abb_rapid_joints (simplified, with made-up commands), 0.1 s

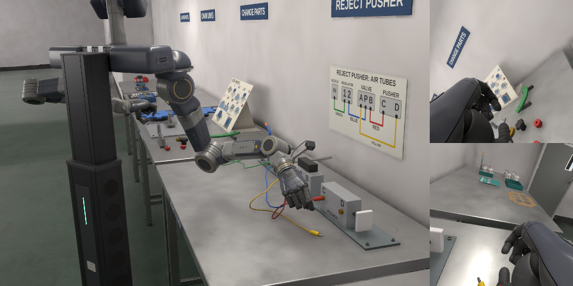R joints 20 28 70 93 -56 -53 64, 118 -696 83, 5 -47 -88, -79 -55 25, 9, tips 9 31 105, 17 66 108, 6 43 74, -10 40 66, -22 39 59. L joints 107 80 -118 121 -33 -9 90, 450 321 192, 61 0 -79, -75 31 -58, 11, tips 17 -29 106, 17 -65 107, 6 -43 74, -10 -40 66, -22 -39 60. Torso joints 651. Base. Camera -1032 -1299 631, 74 62 -25, 63 -77 -4
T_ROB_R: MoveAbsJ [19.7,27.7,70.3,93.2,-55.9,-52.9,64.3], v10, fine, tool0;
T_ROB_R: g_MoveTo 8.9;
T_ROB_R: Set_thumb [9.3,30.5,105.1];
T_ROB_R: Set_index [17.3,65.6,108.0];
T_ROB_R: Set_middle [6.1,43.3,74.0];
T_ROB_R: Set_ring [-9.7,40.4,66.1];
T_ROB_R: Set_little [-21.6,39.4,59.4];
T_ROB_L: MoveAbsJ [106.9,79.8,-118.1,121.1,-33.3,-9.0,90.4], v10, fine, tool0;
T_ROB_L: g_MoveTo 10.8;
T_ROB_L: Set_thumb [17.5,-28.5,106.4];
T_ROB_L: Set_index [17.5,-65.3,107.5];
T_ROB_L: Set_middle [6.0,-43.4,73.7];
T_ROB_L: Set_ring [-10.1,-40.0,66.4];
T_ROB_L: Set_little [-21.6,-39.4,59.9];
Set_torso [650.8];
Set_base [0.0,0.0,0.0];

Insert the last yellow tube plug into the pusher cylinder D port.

T_ROB_R: MoveAbsJ [25.2,40.0,69.9,85.5,-69.6,-63.3,77.0], v500, fine, tool0;
T_ROB_R: g_MoveTo 5.2;
T_ROB_R: Set_thumb [12.8,34.0,104.1];
T_ROB_R: Set_index [17.1,65.3,107.9];
T_ROB_R: Set_middle [6.0,43.4,74.1];
T_ROB_R: Set_ring [-9.7,40.3,66.6];
T_ROB_R: Set_little [-21.4,38.9,59.6];
T_ROB_L: MoveAbsJ [106.8,79.9,-118.1,121.1,-33.2,-9.0,90.4], v10, fine, tool0;
T_ROB_L: Set_thumb [17.4,-28.7,106.3];
T_ROB_L: Set_index [17.3,-64.8,107.4];
T_ROB_L: Set_middle [6.1,-42.8,73.8];
T_ROB_L: Set_ring [-10.1,-39.9,66.4];
T_ROB_L: Set_little [-21.4,-39.4,59.9];
Set_base [0.1,0.0,0.0];
